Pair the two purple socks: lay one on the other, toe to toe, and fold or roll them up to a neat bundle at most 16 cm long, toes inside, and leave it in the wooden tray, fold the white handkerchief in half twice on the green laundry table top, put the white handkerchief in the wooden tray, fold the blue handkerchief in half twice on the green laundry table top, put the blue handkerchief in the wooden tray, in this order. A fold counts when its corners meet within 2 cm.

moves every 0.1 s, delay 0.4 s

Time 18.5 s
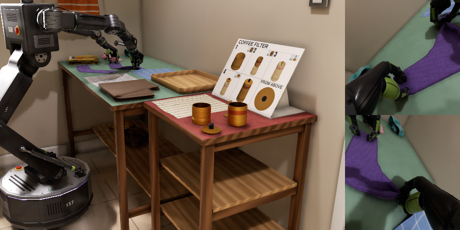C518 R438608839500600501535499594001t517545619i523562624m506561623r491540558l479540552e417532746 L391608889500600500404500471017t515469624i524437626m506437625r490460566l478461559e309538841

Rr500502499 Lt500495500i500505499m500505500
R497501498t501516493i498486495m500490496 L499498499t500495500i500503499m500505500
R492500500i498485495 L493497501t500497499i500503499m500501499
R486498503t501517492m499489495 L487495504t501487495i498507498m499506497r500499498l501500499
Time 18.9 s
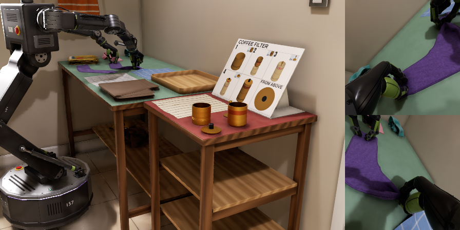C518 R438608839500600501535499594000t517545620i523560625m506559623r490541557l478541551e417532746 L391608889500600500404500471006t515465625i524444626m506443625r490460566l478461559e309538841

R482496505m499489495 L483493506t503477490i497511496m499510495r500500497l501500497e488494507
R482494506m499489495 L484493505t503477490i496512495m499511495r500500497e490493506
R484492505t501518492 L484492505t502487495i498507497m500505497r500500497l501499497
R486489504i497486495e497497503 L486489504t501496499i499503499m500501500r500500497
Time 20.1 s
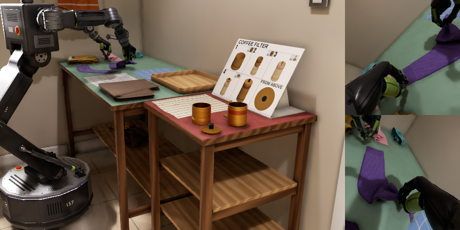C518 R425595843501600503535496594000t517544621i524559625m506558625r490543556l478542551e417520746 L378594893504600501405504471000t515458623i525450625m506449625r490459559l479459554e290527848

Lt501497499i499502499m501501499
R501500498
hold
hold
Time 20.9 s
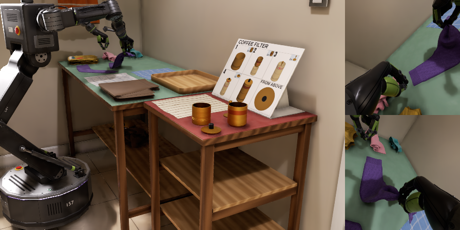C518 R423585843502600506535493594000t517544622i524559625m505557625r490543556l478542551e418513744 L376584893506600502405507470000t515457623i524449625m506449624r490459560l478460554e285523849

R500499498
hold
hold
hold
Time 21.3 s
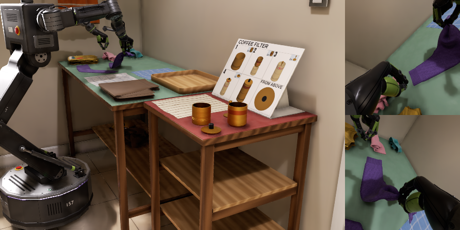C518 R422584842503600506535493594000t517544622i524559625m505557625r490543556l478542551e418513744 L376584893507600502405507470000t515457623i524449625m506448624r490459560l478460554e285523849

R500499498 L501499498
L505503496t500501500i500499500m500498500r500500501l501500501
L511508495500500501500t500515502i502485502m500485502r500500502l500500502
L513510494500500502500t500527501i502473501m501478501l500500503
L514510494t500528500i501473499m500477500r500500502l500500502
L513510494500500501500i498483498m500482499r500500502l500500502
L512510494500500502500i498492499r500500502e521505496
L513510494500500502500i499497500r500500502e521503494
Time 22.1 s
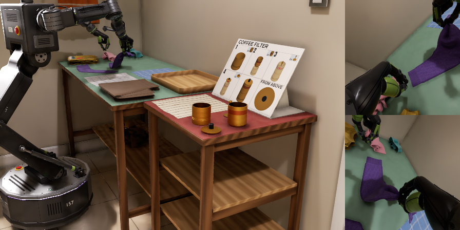C518 R422584842503600506535493594000t517544622i524559625m505557625r490543556l478542551e418513744 L378586892506600502405506470002t515461624i524445626m506444625r490459561l479460555e288524848

L514509494500500501500r500500502l501501501e521506494
L513510493500500501500e519510494
L513510494500500501500
L512510494500500501500
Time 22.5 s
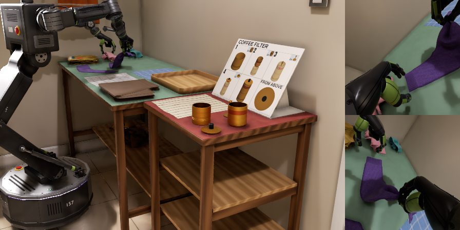C518 R422584842502600506535493594000t517544622i524559625m505557625r490543556l478542551e418513744 L384591890503600501404503471055t515488624i524418625m507418625r490459564l478460558e295526847

L511509494500500502500t500506500i500494500m500495500
L507505495500500501500t500518500i500482500m500483500
Li500482500m500482500
Lt500512500
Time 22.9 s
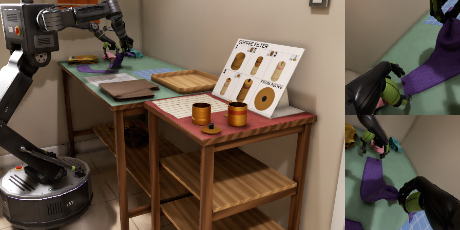C518 R422584842503600506535493594000t517544622i524559625m505557625r490543556l478542551e418513744 L390596889501600501404502471057t515489624i524417625m507417625r490459566l479461559e303529844

hold
hold
L500499499
L500505499
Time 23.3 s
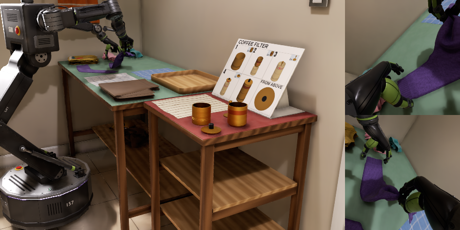C518 R422584842502600506535493594000t517544622i524559625m505557625r490543556l478542551e418513744 L393599887500600500404500471092t515506624i524398626m507400625r490459566l479461559e307531842

L500511498
L499513498
L499511498
L499509498
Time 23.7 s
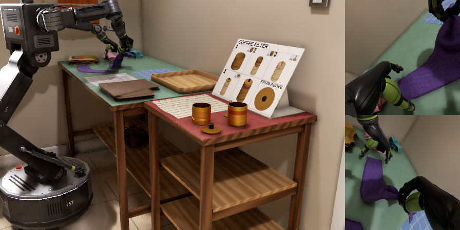C518 R422584842502600506535493594000t517544622i524559625m505557625r490543556l478542551e418513744 L393599888500600500404500471096t515509624i524398625m507398625r490459566l479461559e308532842

L499509498
L499508498
L499508498
hold
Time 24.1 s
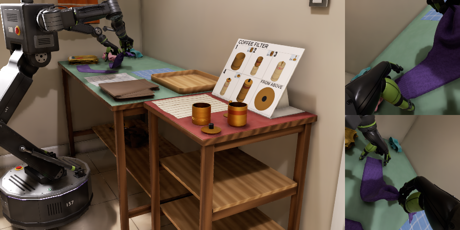C518 R422584842502600506535493594000t517544622i524559625m505557625r490543556l478542551e418513744 L393605887500600500404500471096t515509624i524398625m507398625r490459566l479461559e309535841

hold
L499498498
hold
hold
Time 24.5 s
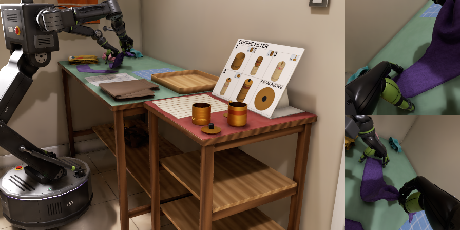C518 R422584842502600506535493594000t517544622i524559625m505557625r490543556l478542551e418513744 L393609887500600500404500471096t515509624i524398625m507398625r490459566l479461559e311538840

L499500498
L499502498
L499502498
Lm499500501
hold
Lm499499501
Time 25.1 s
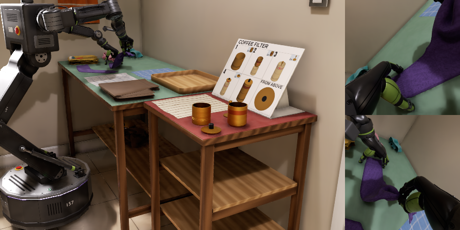C518 R422584842502600506535493594000t517544622i524559625m505557625r490543556l478542551e418513744 L393610887500600500404500471096t515509624i524398625m507398625r490459566l479461559e311539840

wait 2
L499501498m499498500
L499500498t500492501i500505500m499505500
Lt500486501i500511500m500512500
Lt500487500i500510499
Lt500490500i500510500m500512500
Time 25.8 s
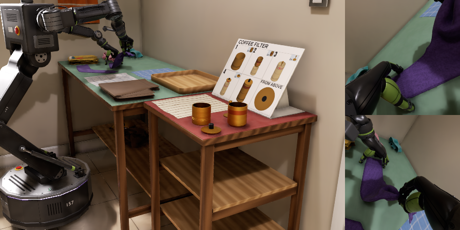C518 R422584842502600506535493594000t517544622i524559625m505557625r490543556l478542551e418513744 L393610887501600501404501471096t515509624i524398625m507399625r490459566l479461559e311539840

Lt501495500i500502500m500503500
Lt501482499i500509500m500510499r500500498l500500498
Lt502471497i499513499m500514498r500500497
Lt502469496i499515499m499515498r500500497l501500497
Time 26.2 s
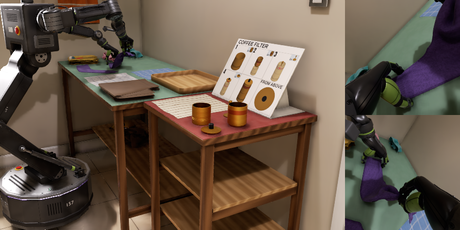C518 R422584842502600506535493594000t517544622i524559625m505557625r490543556l478542551e418513744 L393610888501600501404501471073t515497624i524409625m507408625r490459566l479461559e311539839

Li499513498m499512498r500500497
Lt500495499i500509499m500508500r500500497l501499498
Lt500498500i500508499m500507500r500500497l500499498
Lt501489496i500511498m500510498r500499497l500500498
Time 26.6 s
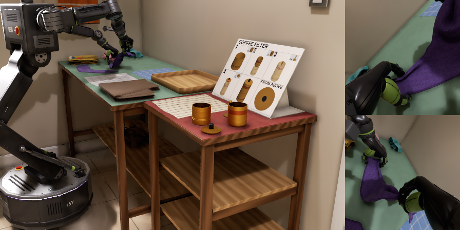C518 R422584842503600506535493594000t517544622i524559625m505557625r490543556l478542551e418513744 L393610888500600500404500471038t516475623i523422625m506422624r490459563l478461557e311539839

Lt501485495i499512498m500511497l500500498
Lt501487495i499510498m500509498r500499497l500499498
Lt501489496i499509498m500507498l500499498
L496492499t501488495i499510498m500508498r500499498
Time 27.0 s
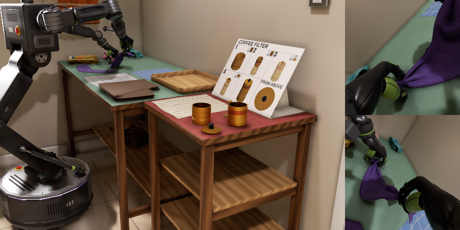C518 R422584842502600506535493594000t517544622i524559625m505557625r490543556l478542551e418513744 L394610888500600500404501471017t516464621i523432624m506432623r490460560l479460555e311539839

L492481500t501487495r500499499l500499499
L488471502t501485494i499511497m499508498r500499499e485479512
L486468502m499509497
L482470504500500498500t501484493i499512496
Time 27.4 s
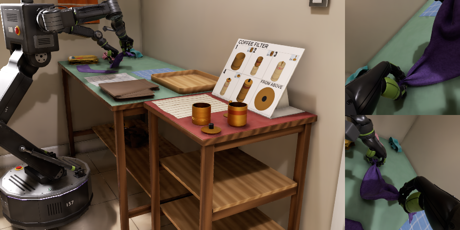C518 R422584842502600506535493594000t517544622i524559625m505557625r490543556l478542551e418513744 L393610887500600500404500471003t517458620i522439623m506440622r490458557l478459552e311539839

L477471505500500497500t501483493m500510496
L474471507501500497500i499512496
L473471507501500496500i499513496
L478478505501500497500t501482492m499510495
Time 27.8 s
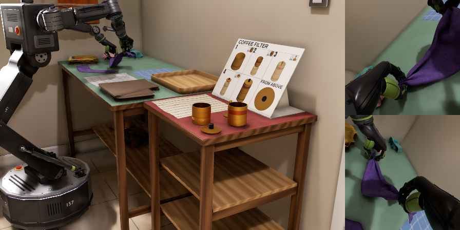C518 R422584842502600506535493594000t517544622i524559625m505557625r490543556l478542551e418513744 L388599889501600501404501471002t517458621i523440624m506442623r490457556l478458551e300529845

L489489502t501481492m499511495
Li497513495
Li497514495
Lt500480491m500511495
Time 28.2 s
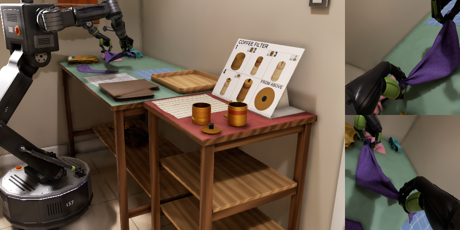C518 R422584842502600506535493594000t517544622i524559625m505557625r490543556l478542551e418513744 L379588892505600502405506471002t518458621i524440625m506442624r490457556l478458551e289525848

hold
hold
Li498515495m499511495
hold
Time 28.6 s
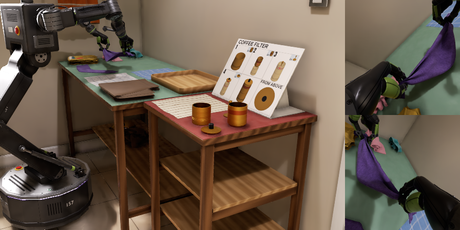C518 R422585842502600506535493594000t517544622i524559626m505557625r490543556l478542551e418513744 L376586893506600502405507471001t518458622i523440625m506443624r490457556l478458551e286524849

R497499496 L497498496i498515494
R485498485500499500500e508502490 L484497484t501479490m500512494
R472496473499497501500 L469496471500499501500e460484501
R465494467499497501500 L461495464499499502500e457481499
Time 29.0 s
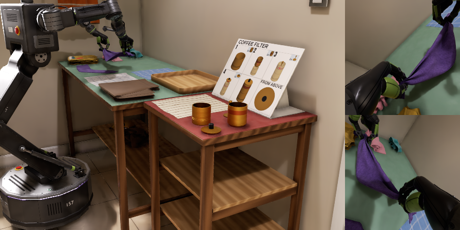C518 R422584842503600506535493594000t517544622i524559626m505557625r490543556l478542551e418513744 L376586893506600502405507471001t518458622i524440626m506444624r490457556l478458551e286524849

R464494466498497500500 L461495463
R464499468498497501500 L462499465499500502500
R464501469498497501500 L461501466499499502500t500478490
R464504470498498501500 L461504467499499502500
